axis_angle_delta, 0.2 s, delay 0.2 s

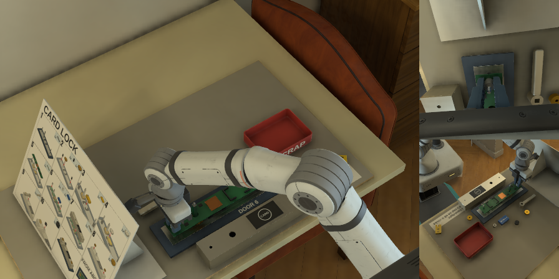R 532 327 851, 0 0 -100, 99 12 0, 14. Camera -289 591 2261, 56 -25 -79, -45 -89 -3

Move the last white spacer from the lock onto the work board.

position: 0.0 0.0 2.9; rotation: 0.79 -0.62 -0.03 0.1; gripper: 0.9
